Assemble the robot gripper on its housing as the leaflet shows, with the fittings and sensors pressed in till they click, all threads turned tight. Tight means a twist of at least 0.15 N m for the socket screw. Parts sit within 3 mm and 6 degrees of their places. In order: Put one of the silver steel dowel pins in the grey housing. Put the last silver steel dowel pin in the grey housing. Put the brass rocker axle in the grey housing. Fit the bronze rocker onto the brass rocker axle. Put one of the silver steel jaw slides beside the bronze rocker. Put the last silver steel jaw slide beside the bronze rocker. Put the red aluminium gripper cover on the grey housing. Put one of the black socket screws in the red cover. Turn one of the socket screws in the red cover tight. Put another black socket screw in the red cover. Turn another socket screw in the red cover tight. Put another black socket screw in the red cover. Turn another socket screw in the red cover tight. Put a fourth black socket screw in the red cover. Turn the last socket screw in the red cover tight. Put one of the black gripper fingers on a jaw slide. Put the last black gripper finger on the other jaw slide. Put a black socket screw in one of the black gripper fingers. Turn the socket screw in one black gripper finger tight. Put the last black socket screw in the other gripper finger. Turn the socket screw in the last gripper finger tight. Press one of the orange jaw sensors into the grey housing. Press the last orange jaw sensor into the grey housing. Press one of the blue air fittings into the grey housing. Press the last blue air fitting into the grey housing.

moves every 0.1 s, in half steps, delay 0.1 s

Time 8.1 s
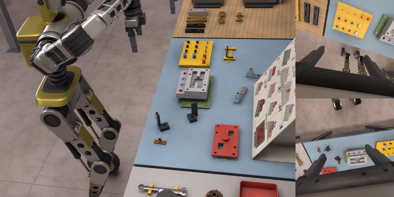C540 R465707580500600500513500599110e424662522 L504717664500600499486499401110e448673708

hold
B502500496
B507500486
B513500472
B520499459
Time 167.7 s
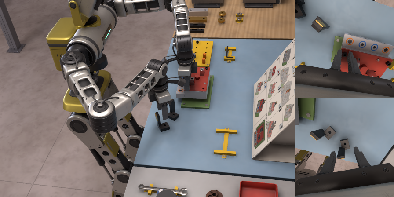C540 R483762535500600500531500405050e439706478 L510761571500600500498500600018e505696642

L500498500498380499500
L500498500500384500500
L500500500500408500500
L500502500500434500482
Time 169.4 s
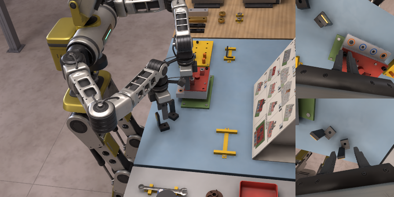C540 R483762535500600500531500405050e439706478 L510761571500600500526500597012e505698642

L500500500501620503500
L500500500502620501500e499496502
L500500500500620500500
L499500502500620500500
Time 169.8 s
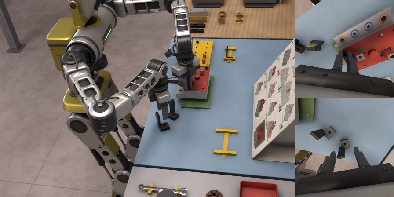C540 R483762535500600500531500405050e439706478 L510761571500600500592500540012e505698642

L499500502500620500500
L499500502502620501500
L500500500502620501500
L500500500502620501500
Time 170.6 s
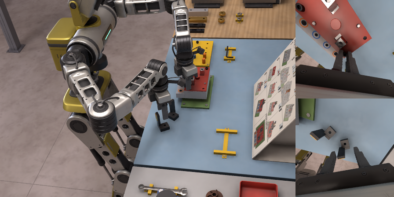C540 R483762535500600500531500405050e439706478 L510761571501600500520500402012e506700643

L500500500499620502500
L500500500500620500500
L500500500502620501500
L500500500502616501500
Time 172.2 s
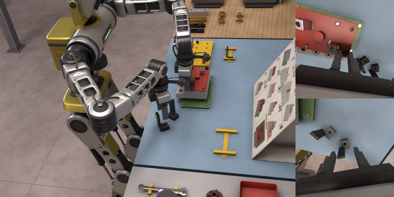C540 R483762535500600500531500405050e439705478 L510762571500600500503500400018e506700642

L500500500499380497500
L500500500498380499500
L500500500500380500500e499492502
L500500500500380500500
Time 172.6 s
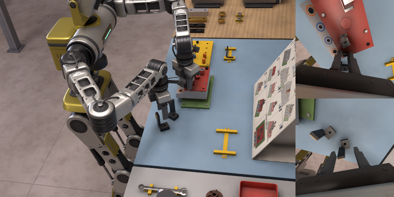C540 R483762535500600500531500405050e439705478 L510762571500600500580500440018e506699643

L500498500500380500500
L500498500498380499500
L500500500499380497500
L500500500501380498500
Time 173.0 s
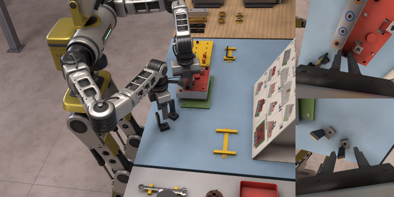C540 R483761535500600500531500405050e439705478 L510761571500600500597500524018e505699643

L500500500500380500500
L500500500498380499500
L500500500498380499500e499488502
L500500500500380500500
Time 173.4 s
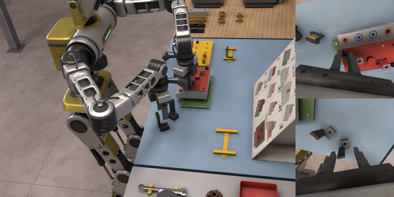C540 R483762535500600500531500405050e439706478 L510761571500600500542500591018e505697643

L500500500500380500500
L500500500500380500500
L500500500500380500500
L500500500501384498500
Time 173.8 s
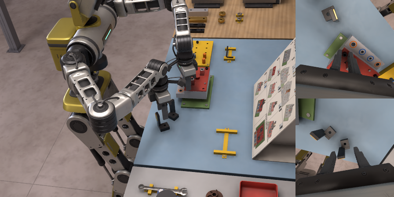C540 R483762535500600500531500405050e439706478 L510761571500600500455500589018e505696642

L500500500501406498500
L500500500500434500482
L500500500500466500500
hold
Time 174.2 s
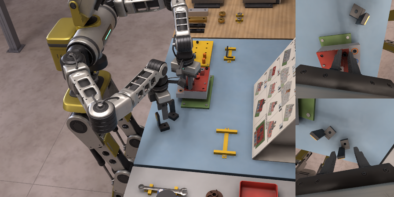C540 R483762535500600500531500405050e439706478 L510761571500600500412500547013e505695642

hold
hold
hold
L500500500500550500500
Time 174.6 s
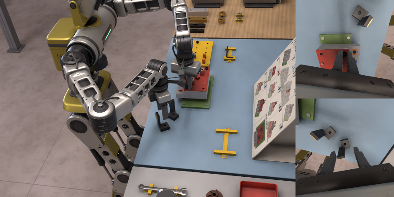C540 R483762535500600500531500405050e439706478 L510761571500600500411500546012e505695642

L500500500500598500500
L500500500500618500500
L500500500500620500500
L500500500501620503500
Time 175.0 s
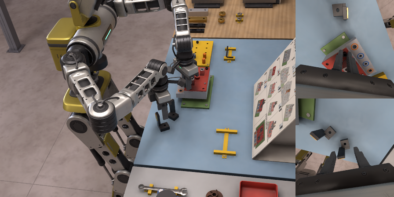C540 R483762535500600500531500405050e439706478 L510761571501600500471500596012e505697642

L500500500502620501500
L500500500500620500500
L500500500500620500500
L500500500502620501500
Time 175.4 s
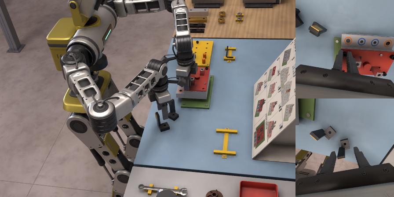C540 R483762535500600500531500405050e439706478 L510762571500600500556500583012e505698643

L500500500502620501500
L500500500502620501500
L500500500499620502500
L500500500499620502500
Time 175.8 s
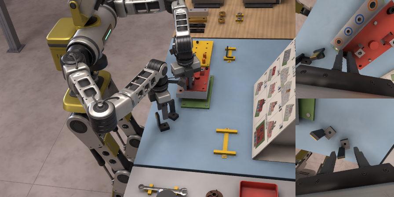C540 R483762535500600500531500405050e439706478 L510762571500600500600500508012e506699643

L500500500502620501500
L500500500502620501500
L500500500501620503500
L500500500499620502500
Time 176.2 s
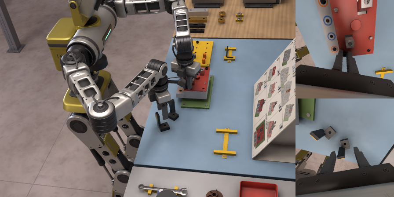C540 R483762535500600500531500405050e439706478 L510762571500600500569500427012e506700643

L500500500500620500500e500496500
L500500500500620500500
L498500499502622501500
L500500500502622501500
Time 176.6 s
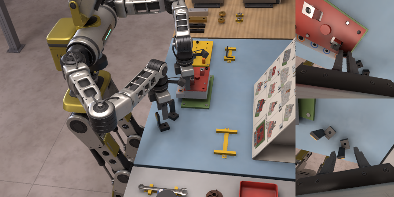C540 R483762535500600500531500405050e439706478 L510762571500600500487500401012e506700643

L500500500502622501500
L500500500501620503500
L500500500499616502500
L500500500500594500500
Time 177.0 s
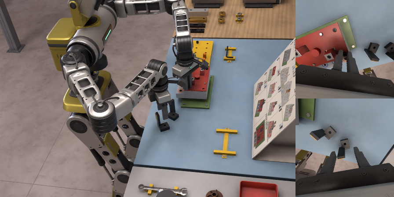C540 R483762535500600500531500405050e439706478 L510762571500600500415500447012e506701643

L500500500500566500500
L500500500500536500500
L500500500500514500510
L500500500500504500505
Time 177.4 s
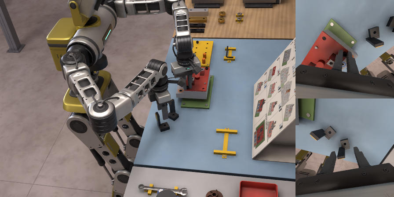C540 R483762535500600500531500405050e439706478 L510762571500600500403500476023e506701643

hold
hold
hold
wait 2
L500480500
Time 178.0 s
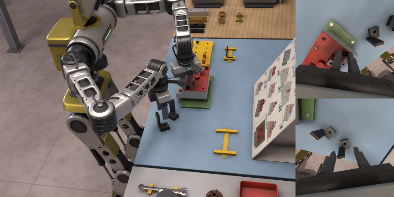C540 R483762535500600500531500405050e439706478 L510762571500600500403500476017e506701643

L499458502500498500500
L499434513500488500500
L501426529500476500511
L505454559500450500500
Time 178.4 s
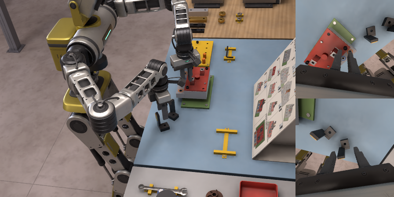C540 R483762535500600500531500405050e439706478 L510749574500600500405500468029e506695646

L506496586500426500500
L509518600500414500500e496496594
L508522602500412500500
L506520601500412500500
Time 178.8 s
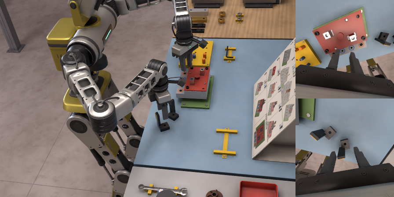C540 R483762535500600500531500405050e439706478 L512750594501600499440500420028e505694666

L506520601501412503500
L507520599501412503500
L507520599500412500500
L506520601500412500500
